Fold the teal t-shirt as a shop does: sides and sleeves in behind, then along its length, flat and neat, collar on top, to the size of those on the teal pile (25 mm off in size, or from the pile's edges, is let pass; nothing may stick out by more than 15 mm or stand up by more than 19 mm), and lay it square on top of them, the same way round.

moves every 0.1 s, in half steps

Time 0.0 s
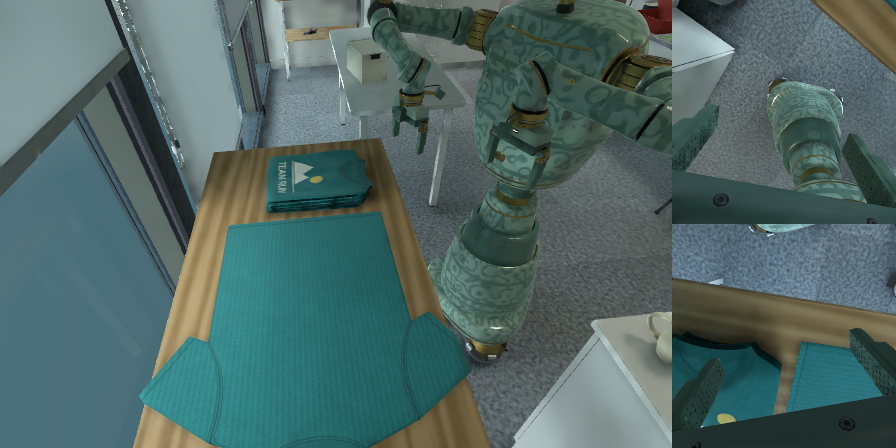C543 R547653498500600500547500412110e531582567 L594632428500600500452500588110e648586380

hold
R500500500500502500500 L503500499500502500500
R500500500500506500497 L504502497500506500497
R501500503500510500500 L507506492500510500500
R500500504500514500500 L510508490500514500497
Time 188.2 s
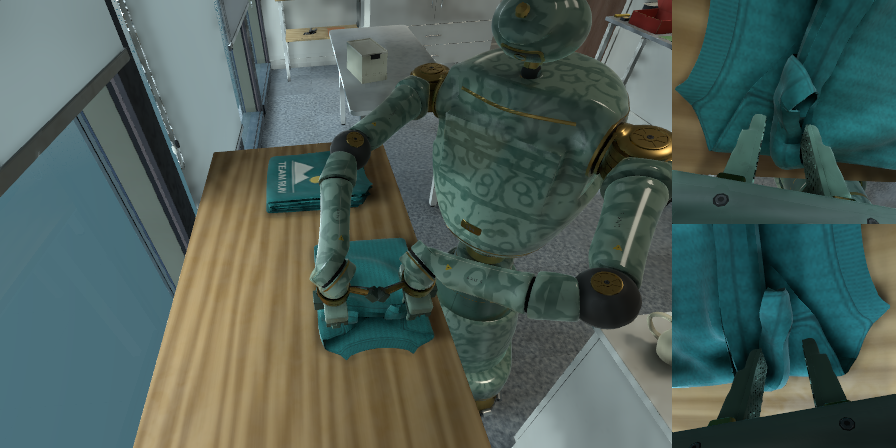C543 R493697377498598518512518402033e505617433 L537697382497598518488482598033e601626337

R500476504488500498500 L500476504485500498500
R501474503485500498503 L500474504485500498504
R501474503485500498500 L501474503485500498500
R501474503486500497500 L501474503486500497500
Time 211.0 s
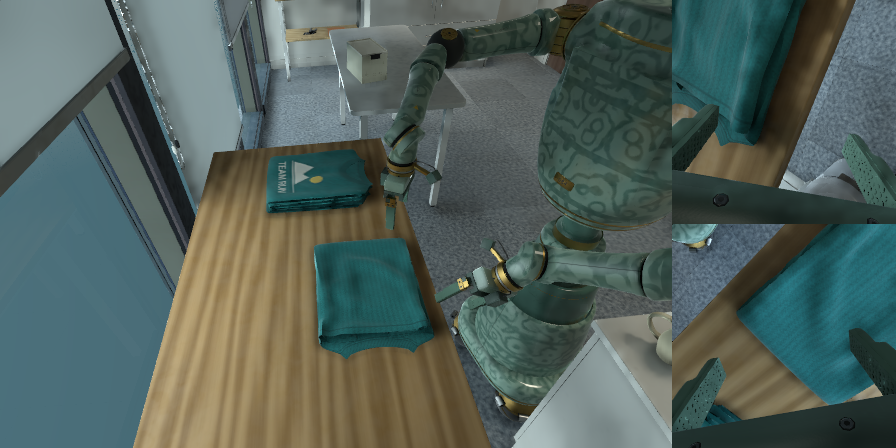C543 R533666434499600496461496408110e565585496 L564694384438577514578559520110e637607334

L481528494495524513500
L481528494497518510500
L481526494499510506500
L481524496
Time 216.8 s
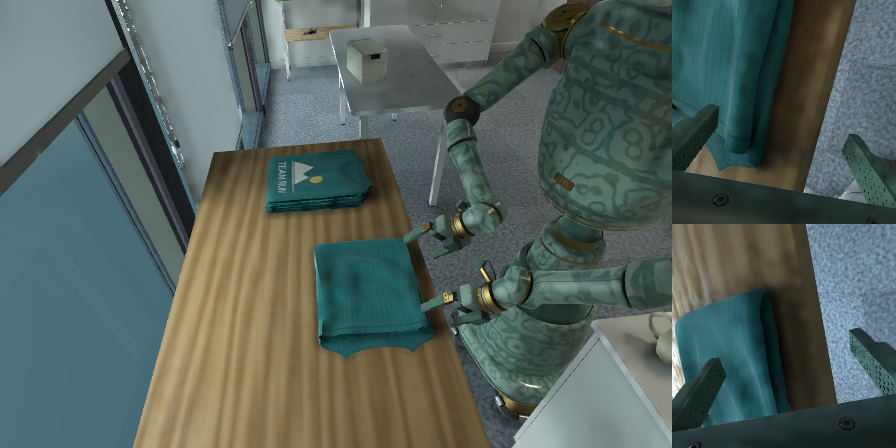C543 R551702436435573519576565510110e581624487 L556704382435574519576564510110e636614340

R480526498 L493506501
R483518497 L487512499
R485516498 L485516498
R485516498 L485516498
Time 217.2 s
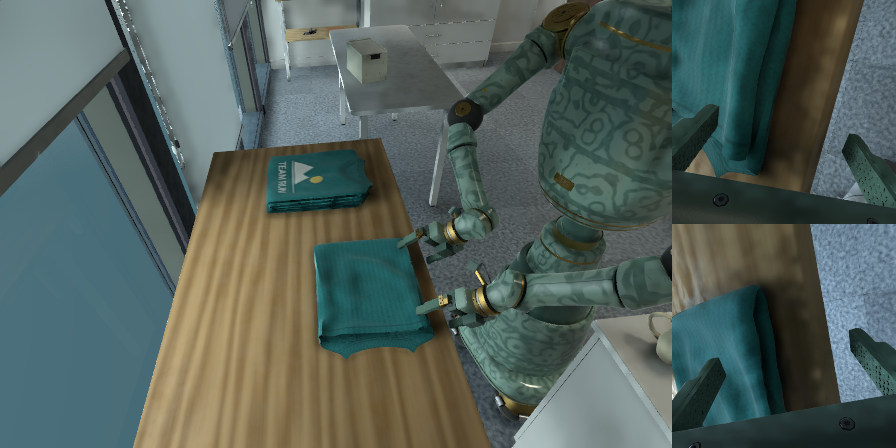C543 R547706435435573519576565510110e582626485 L554706382435574519576564510110e634616342

R485516498 L485514498
R486516497 L485514498
R489512499 L488512498
R494510499 L494510499
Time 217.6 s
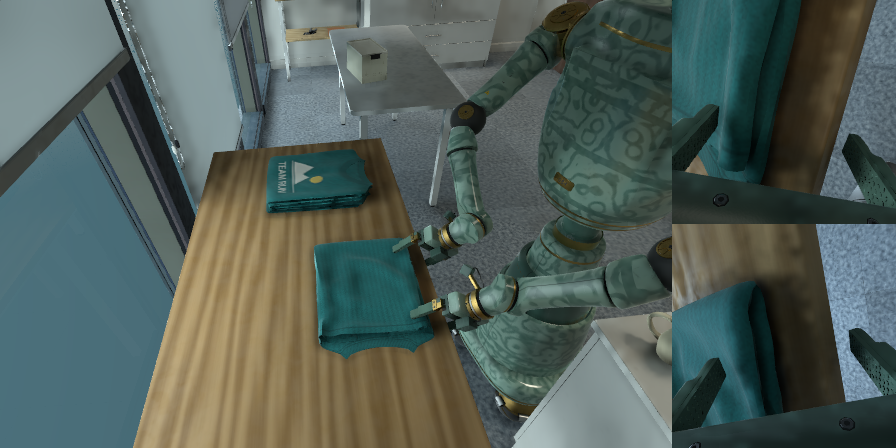C543 R544709435435574519576565510110e584627483 L551709381435574519576564510110e632618346

R496508500 L497508498
R496506500 L497506501
R497506498 L496506500
R497506501 L496506500
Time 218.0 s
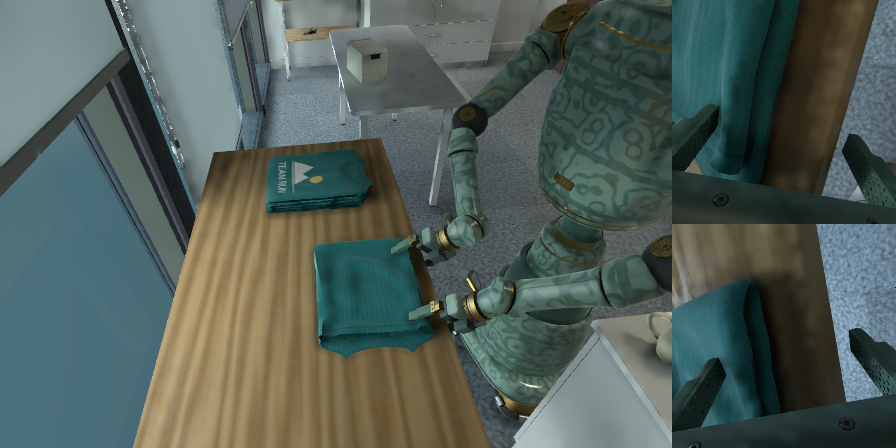C543 R544711435435574519576565510110e585627482 L550711381435574519576564510110e632619347

hold
R500500500
hold
hold
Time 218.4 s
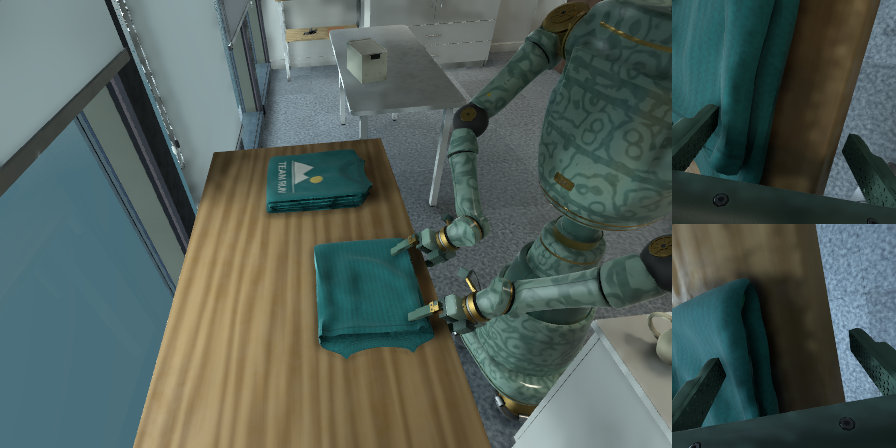C543 R543711435435574519576565510110e585628482 L550711381435574519576564510110e631620348

R499502502 L500502500
R499504502 L500504500
R502504501
L502502501
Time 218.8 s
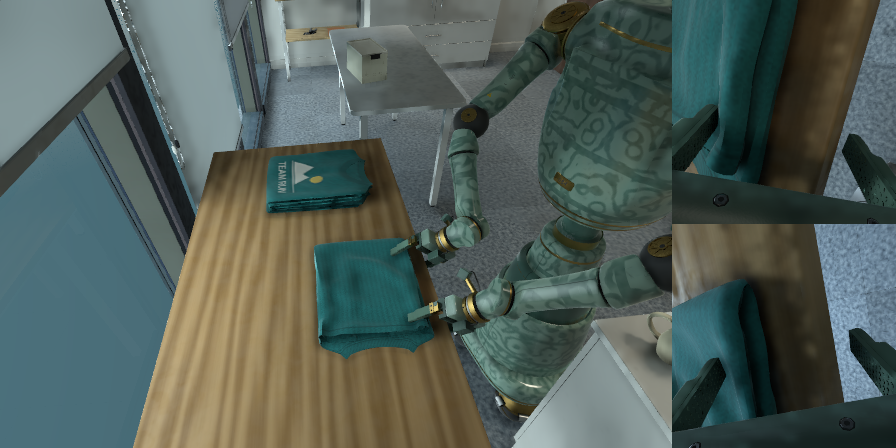C543 R543712435435573519576565510110e586628481 L549712381435574519576564510110e631620348

hold
hold
R500502500 L500502500
R500504500 L500504500
hold
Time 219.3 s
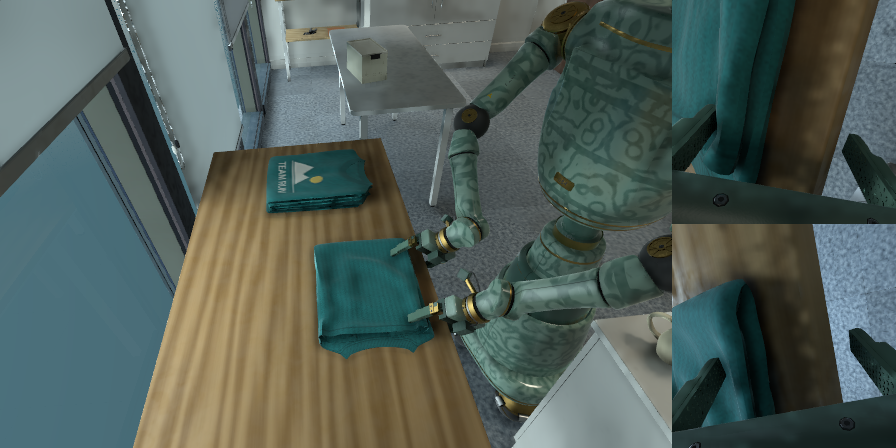C543 R543713435435573519576565510110e586628481 L549713381435574519576564510110e632621349

hold
hold
R500500500
R500502500 L500502500
R500504500 L500506500
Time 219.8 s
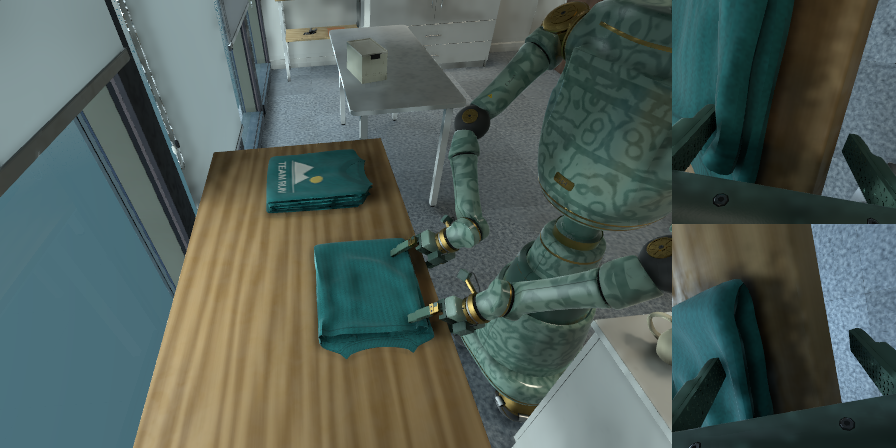C543 R543713435435573519576565510110e586628481 L549713381435573519576564510110e632621349

R500504500
L502504501
R500502500501500498500
hold
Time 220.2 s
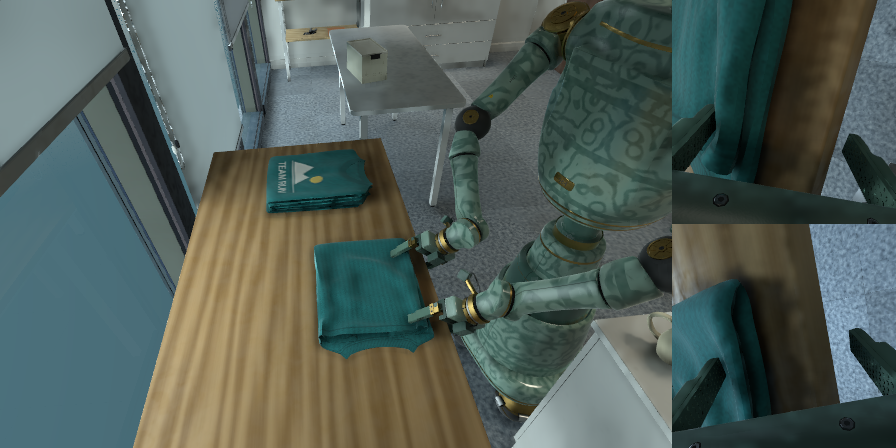C543 R543714435435574519576564510110e587629480 L549713381435573519575565510110e632622349

hold
hold
R500502500
R500506500
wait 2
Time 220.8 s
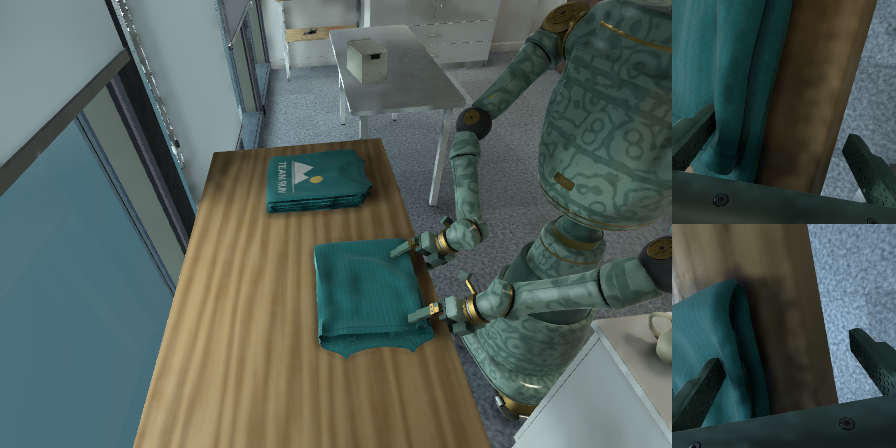C543 R543714435435573519576565510110e587629480 L550713381435573519575565510110e632622349

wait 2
R502502501
R503502502 L504504500
R508502502 L508504502
R511504501 L511504501
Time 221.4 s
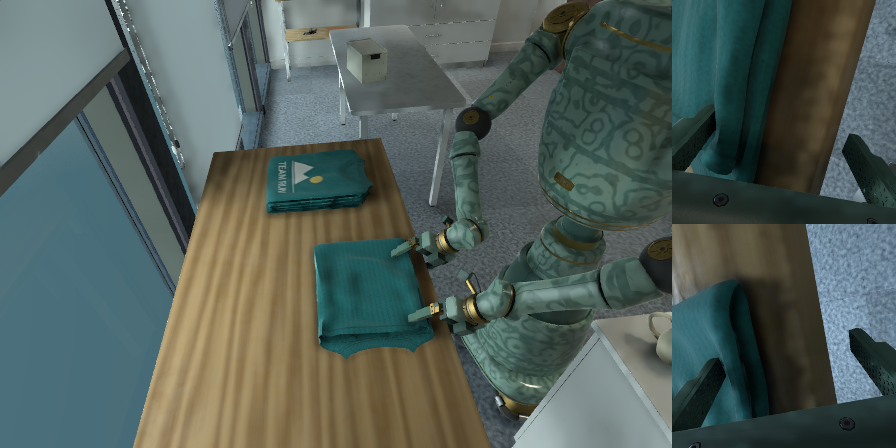C543 R544714435435573519575565510110e587629480 L550713381434573519575565510110e633622349

R512504502 L514504503
R515502502 L515504502
R512502502 L513504501
R511504501 L511504501
